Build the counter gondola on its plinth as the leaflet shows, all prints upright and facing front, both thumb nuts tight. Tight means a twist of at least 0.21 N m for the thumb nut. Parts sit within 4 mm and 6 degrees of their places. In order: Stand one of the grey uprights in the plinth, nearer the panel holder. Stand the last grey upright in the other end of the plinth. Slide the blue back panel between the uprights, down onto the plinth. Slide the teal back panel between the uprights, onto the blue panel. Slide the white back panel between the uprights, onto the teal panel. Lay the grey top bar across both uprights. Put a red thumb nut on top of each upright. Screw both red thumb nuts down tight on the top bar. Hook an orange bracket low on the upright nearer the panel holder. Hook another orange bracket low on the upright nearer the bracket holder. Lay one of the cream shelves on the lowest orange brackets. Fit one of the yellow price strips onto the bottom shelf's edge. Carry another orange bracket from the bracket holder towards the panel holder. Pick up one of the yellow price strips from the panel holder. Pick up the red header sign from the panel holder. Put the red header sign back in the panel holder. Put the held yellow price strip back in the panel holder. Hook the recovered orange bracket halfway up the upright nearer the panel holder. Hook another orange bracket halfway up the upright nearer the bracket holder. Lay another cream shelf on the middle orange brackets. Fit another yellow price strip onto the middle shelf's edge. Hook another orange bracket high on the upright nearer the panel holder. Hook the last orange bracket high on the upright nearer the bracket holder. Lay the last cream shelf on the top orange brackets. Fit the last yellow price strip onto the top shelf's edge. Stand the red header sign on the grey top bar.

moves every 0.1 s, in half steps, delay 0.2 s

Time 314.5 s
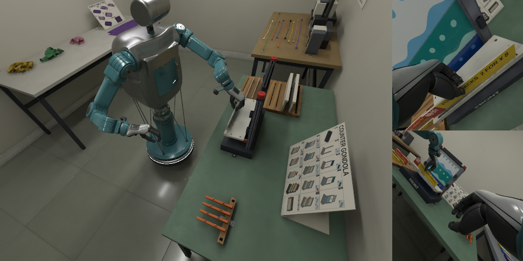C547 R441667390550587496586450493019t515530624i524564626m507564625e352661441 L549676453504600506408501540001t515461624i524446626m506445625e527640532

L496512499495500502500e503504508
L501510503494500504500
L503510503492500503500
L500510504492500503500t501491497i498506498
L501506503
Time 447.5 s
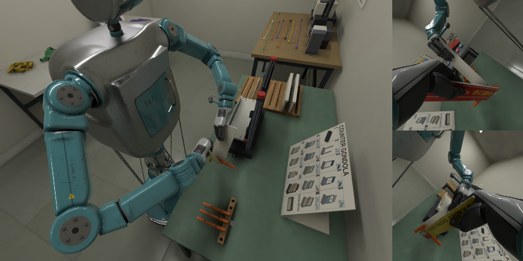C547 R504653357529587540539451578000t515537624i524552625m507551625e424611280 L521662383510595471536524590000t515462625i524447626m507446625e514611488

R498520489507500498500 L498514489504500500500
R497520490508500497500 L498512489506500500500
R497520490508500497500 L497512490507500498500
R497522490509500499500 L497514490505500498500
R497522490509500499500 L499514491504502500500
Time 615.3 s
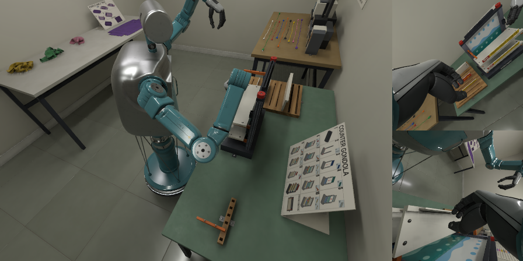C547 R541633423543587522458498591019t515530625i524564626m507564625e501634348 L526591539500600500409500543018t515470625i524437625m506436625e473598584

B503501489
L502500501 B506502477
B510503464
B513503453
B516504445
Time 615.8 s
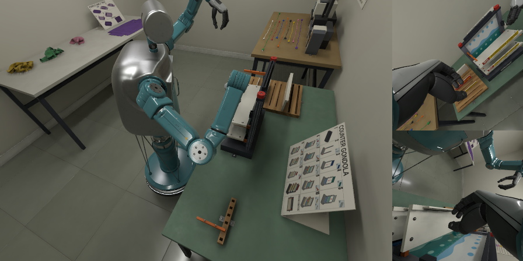C547 R541633415545587518467498594019t515530625i524564626m507564625e496634344 L536591532500600500414500550018t515470625i524437625m506436625e484598581

B518504438
B519504432
B520505427
B521505426
B521505426
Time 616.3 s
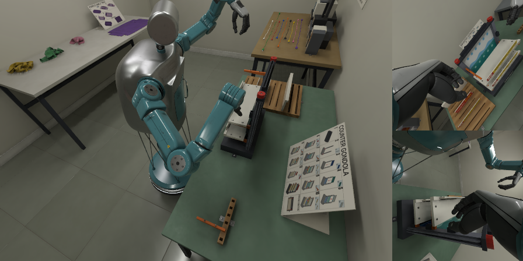C547 R537633389548587506492498600019t515530625i524564626m507564625e477634333 L563591503500600500429500571018t515470625i524437625m506436625e523598566

B520505429
B519504433
B517504439
B515504447
B512503457
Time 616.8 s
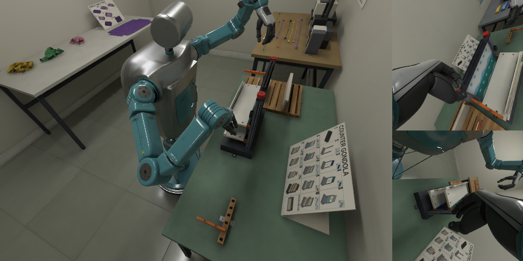C547 R527633365548587493518498598019t515530625i524564626m507564625e453634326 L581591469500600500450500587018t515470625i524437625m506436625e560598538

B509502468
B506501480
B503501492
hold
hold
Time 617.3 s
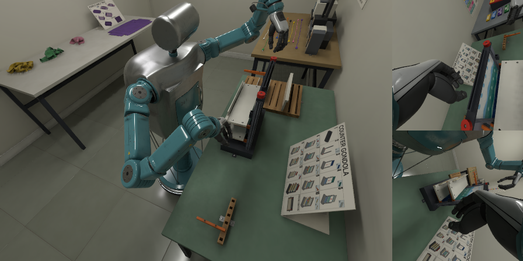C547 R523633357547587489526498596019t515530625i524564626m507564625e443634325 L585591456500600500458500591018t515470625i524437625m506436625e573598524

hold
hold
hold
hold
R497508492t500501500i500499500m500499501
R494520483500502500500
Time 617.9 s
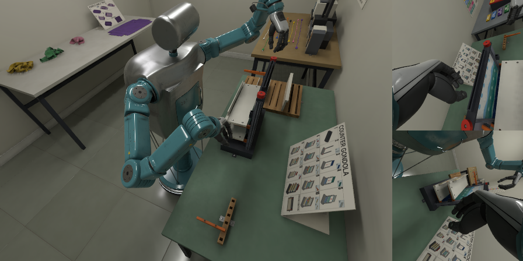C547 R523633358547587489526498596019t515530625i524564626m507564625e444634325 L585591456500600500458500591018t515470625i524437625m506436625e572598525

R488538465498504499500m500499500
R481554450498504499500
R475566437498504499500
R473572432499506497500
R471572429499506497500
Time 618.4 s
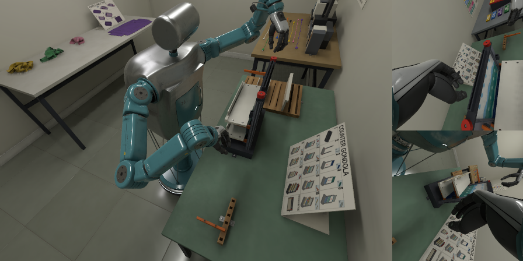C547 R520642349548587487529498596017t515531625i524563626m507563625e432637326 L585591456500600500458500591018t515470625i524437625m506436625e572598525

R469572428498506499500
R469574428498506499500
R471574429498506499500
R473574430496506499500
R475576431496506499500
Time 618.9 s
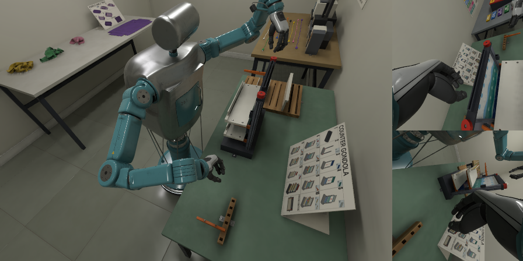C547 R512664327548586484534498594017t515531625i524563626m507563625e418640329 L585591456500600500458500591018t515470625i524437625m506436625e572598525

R479578432498508499500
R484580434498508499500
R490580441498506499500
R498576448498506499500
R502564460
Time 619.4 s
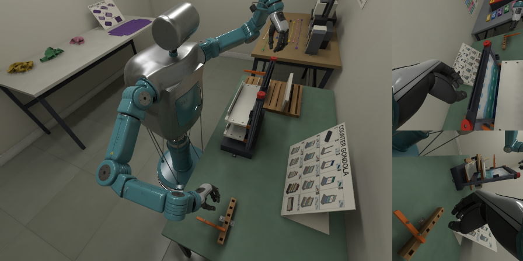C547 R507683311549585480539499592017t515531625i524563626m507563625e418646333 L585591456500600500458500591018t515470625i524437625m506436625e572598525

R505550470496504500500
R503534480
R502520488
R502508494500502500500
R501502498
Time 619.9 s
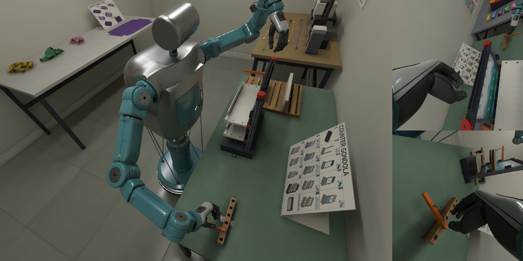C547 R508696302549584478541500591017t515531625i524563626m507563625e424650334 L585591456500600500458500591018t515470625i524437625m506436625e573598525

hold
hold
hold
R505510498
R513522494
R521534489
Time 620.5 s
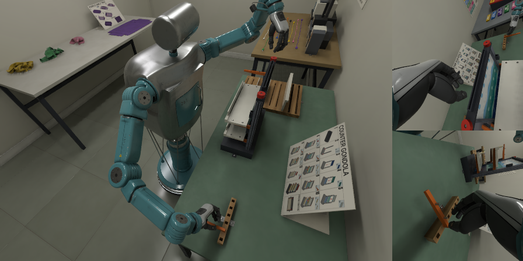C547 R508698301548585477542500591017t515531625i524563626m507563625e425650334 L585591456500600500458500591018t515470625i524437625m506436625e573598525

R524540488
R520534493
R513522494
R505510498
hold
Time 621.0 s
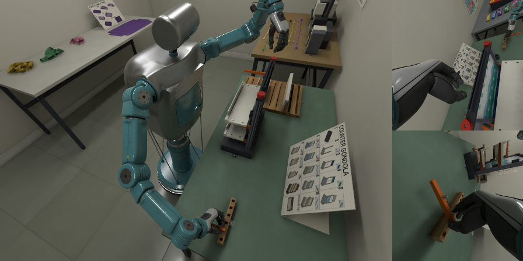C547 R513706299548585478542500591017t515531625i524563626m507563625e434653335 L585591456500600500458500591018t515470625i524437625m506436625e573598525

R500500500
hold
hold
hold
R501500498
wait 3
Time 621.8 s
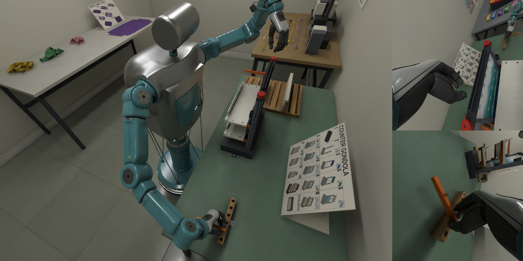C547 R514707299548585477542500591017t515531625i524563626m507563625e434653335 L585591456500600500458500591018t515470625i524437625m506436625e573598525

Rt500506500i500494500m500495500
hold
Rt500506500i500493500m500495500
Rt500506500i500495500m500495500
Rt500504499i499496499m499498500
Rt501511496i498494497m499496497
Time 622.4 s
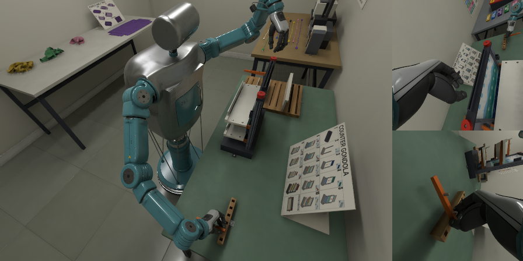C547 R514706299548585477542500591007t515536625i525558627m507558626e434653335 L585591456500600500458500591018t515470625i524437625m506436625e573598525

Rt502517493i498491496m499493496
Rt502519493i498490496m500492496
Rt502518493i498489496m500491496
hold
R498494499
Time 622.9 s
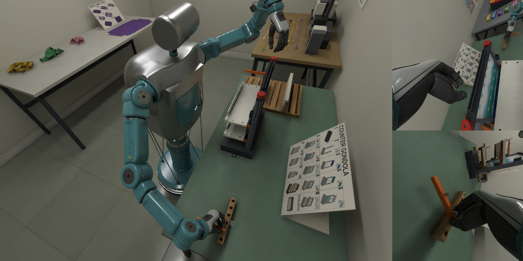C547 R514707299548585477542500591005t515538624i524557626m507557625e434653335 L585591456500600500458500591018t515470625i524437625m506436625e573598525

R498484499
R498472499
R497460501
R499456502
R500456500
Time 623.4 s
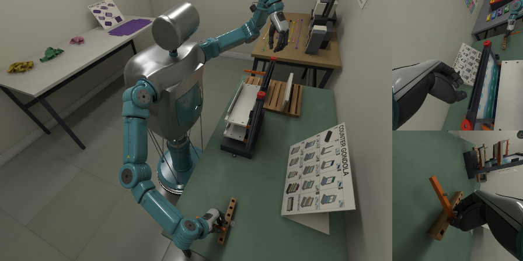C547 R513701299548585477542500591005t515538624i524557626m507557625e432651334 L585591456500600500458500591018t515470625i524437625m506436625e573598525

R500462500500500500500
R500472500
R500484500
hold
hold
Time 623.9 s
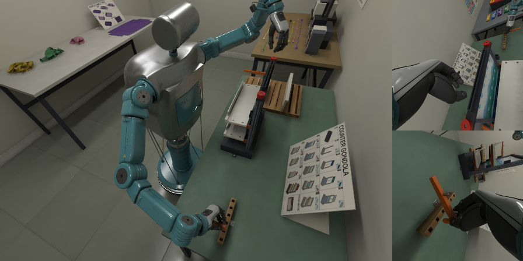C547 R513693299548585477542501591005t515538624i524557626m507557625e430649332 L585591456500600500458500591018t515470625i524437625m506436625e573598525

hold
R503494510 L505500508
R506486524 L513500518
R511474543503500499500e477496500 L525500535
R517462562505500498500 L538500553
R520452576505500498500 L547500567
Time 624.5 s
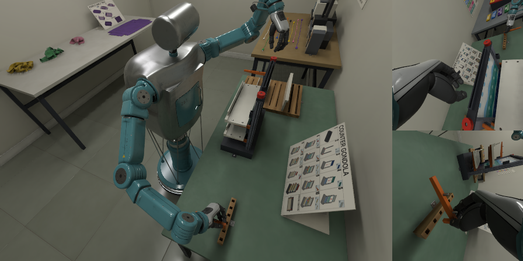C547 R514690302548584477542500591005t515537624i524557626m507557625e427649332 L587591459500600500458500591018t515470625i524437625m506436625e571598527

R520446583505500498500 L551500573
R520444587505500498500 L550500571
R520444589506498496500 L547500563
R518446588506498496500 L538500551
R518446588 L528500539
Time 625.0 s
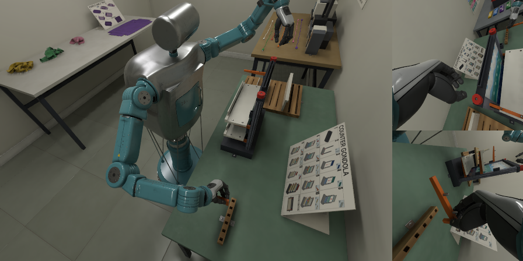C547 R519677324550584480543496590005t515538624i524557626m507557625e422648333 L599591477500600500458500591018t515470625i524437625m506436625e567600535

R518446588505500498500 L520500527
R518444586508500497500 L513500518
R518444588508498497500
R520444589505498498500
R520444589505500498500
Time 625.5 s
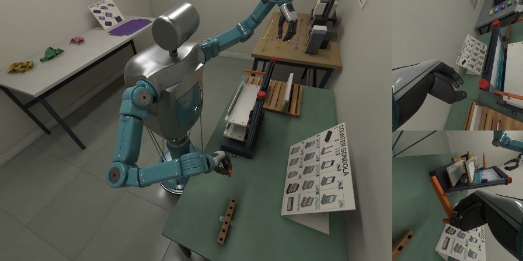C547 R523662348552584484542491590005t515538624i524557626m507557625e426648332 L605591485500600500458500591018t515470625i524437625m506436625e567600536

R520444587505500498500
R520444587506498496500
R522444588506498496500
R522446588505500498500
R525446587506500496500
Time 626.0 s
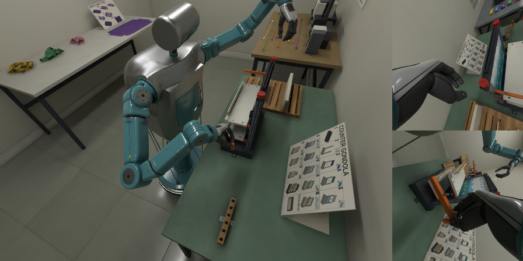C547 R529646374554583488541485590005t515538624i524557626m507557625e443648332 L605591485500600500458500591018t515470625i524437625m506436625e567600536

R529446586506498496500
R534446584508498497500
R539450577508500497500
R543456568508500497500
R545466551508500495500
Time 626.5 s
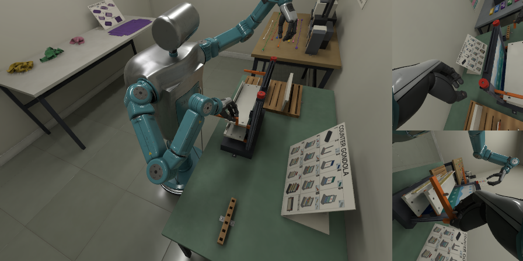C547 R536633395556582493541480589005t515538624i524557626m507557625e468644338 L605591485500600500458500591018t515470625i524437625m506436625e567600536

R545478532508500495500
R543492510508498495500 L500500500
R539502493511498494500e499520515
R529506485509500493500e492524510
R518506487506500496500
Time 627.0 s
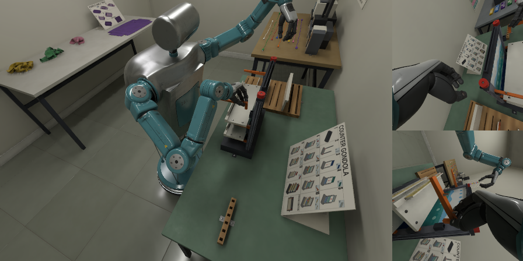C547 R549627404560580500539471587005t515538624i524557626m507557625e478643344 L605591485500600500458500591018t515470625i524437625m506436625e567600536

R509504493t503518493
hold
hold
hold
hold
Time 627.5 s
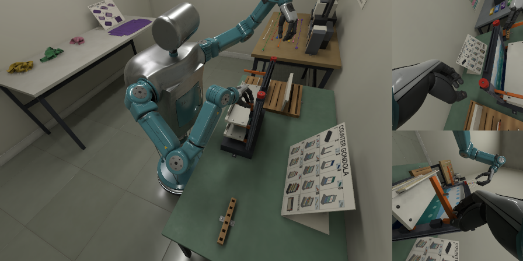C547 R551628403561579502539468586005t515538624i524557626m507557625e477645344 L605591485500600500458500591018t515470625i524437625m506436625e567600536

R500500500504502500500
R500500500507502498500
R500500500507502498500
R503502499506502500500
R505504498
R508506497
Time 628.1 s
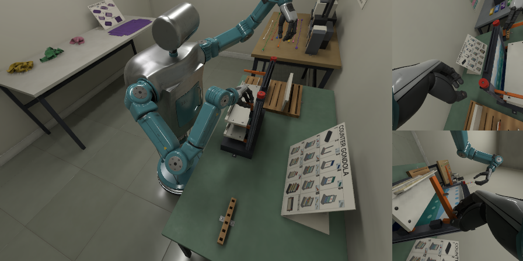C547 R551628403562578505540464584005t515538624i524557626m507557625e476647345 L605591485500600500458500591018t515470625i524437625m506436625e567600536

R505506498
R503508499
R499506497
R498504495
R498502495497500501500
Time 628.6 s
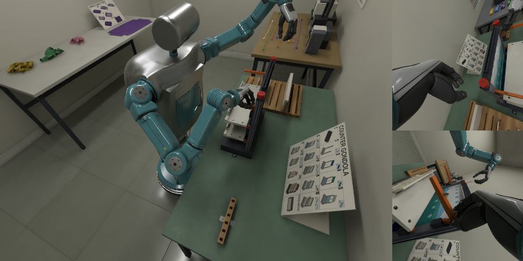C547 R553629402562579505540463584005t515538624i524557626m507557625e475648345 L605591485500600500458500591018t515470625i524437625m506436625e567600536

R499500497494502504500
R505498504485502511500
R508498512476500517500
R511498515473500520500
R511498515471502519500
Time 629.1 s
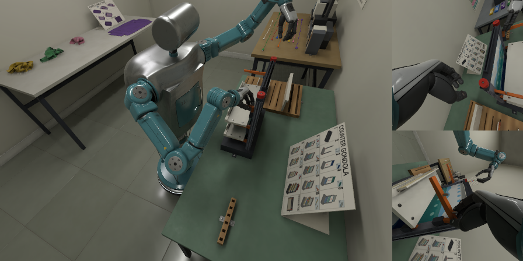C547 R553630402556583497543475587005t515537624i524557626m507557625e480642345 L605591485500600500458500591018t515470625i524437625m506436625e567600536

R508498514475502516500e540440507
R504502512482500514500e524446498
R502506505e510470497
R502508501501500503500
hold
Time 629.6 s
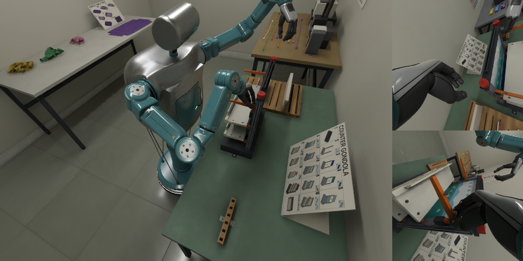C547 R554630405544587480545498589005t515537624i524557626m507557625e489629346 L605591485500600500458500591018t515470625i524437625m506436625e567600536

hold
R500500500502500501500
hold
hold
R500506500
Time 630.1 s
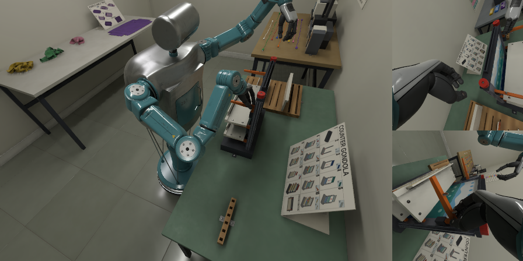C547 R554631405544588481545496589005t515537624i524557626m507557625e488630346 L605591485500600500458500591018t515470625i524437625m506436625e567600536

R500512500
R500518500502500501500
R500520500
R500518500502500501500
R500512500
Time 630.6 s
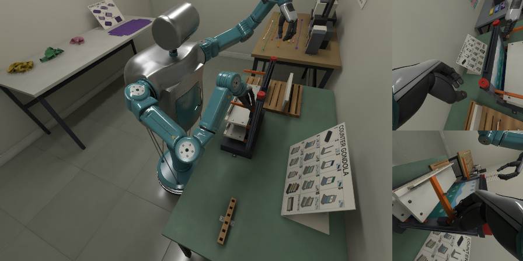C547 R554634405544588482545496589005t515537624i524557626m507557625e487632346 L605591485500600500458500591018t515470625i524437625m506436625e567600536

hold
R500502500
R500502500
hold
hold
hold
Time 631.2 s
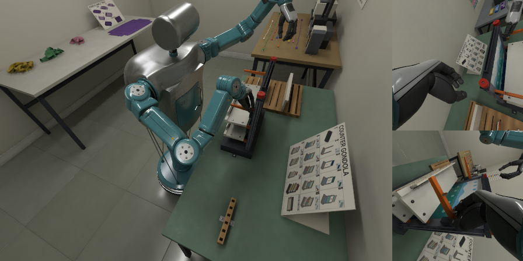C547 R554636405544588483545495589005t515537624i524557626m507557625e486633346 L605591485500600500458500591019t515470625i524437625m506436625e567600536

Rt502509497i499495498m499495498 Lt500503500i500497500m500497500
Rt501500500i500499500m500499500
Rt500499500i500501500m500501500
Rt500499500i500502500m500502500
Rt500499500i500502500m500502500
Rt500498500i500503500m500503500
Rt500494500i500506500m500505500
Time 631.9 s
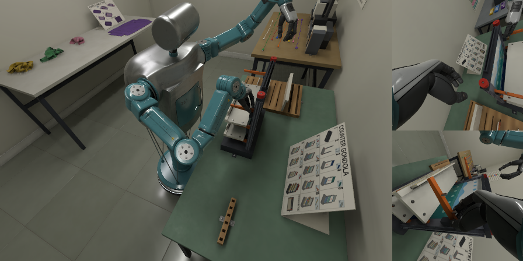C547 R554636405544588483545495589009t515535625i525559626m507560625e486633346 L605591485500600500458500591024t515473625i524434625m506434625e567600536

Rt500495500i499505500m500504500
Ri499503500m499502500
hold
R497494501 L504506501
R495486502 L511514504500498500500
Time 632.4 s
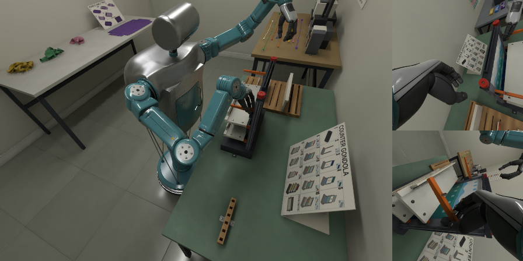C547 R554636405544588483545495589019t515530625i524564626m506564625e486633346 L605591485500600500458500591024t515473625i524434625m506434625e567600536

R490478505 L524528511502494501500
R485470507 L539546517504490501500
R485468507 L551564524504486501500
R489476506 L558574527504484500500
R494486504 L561578530504484500500
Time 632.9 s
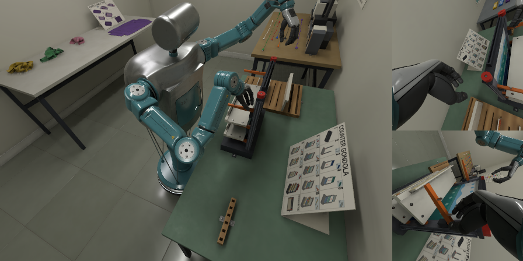C547 R551630406544588482545495589019t515530625i524564626m506564625e488630346 L613601489499600502452498587024t515473625i524434625m506434625e565603539

L563580531503482497500
L563580532503482497500
L561580532503482497500
L558582533504480495500
L558582533505480493500
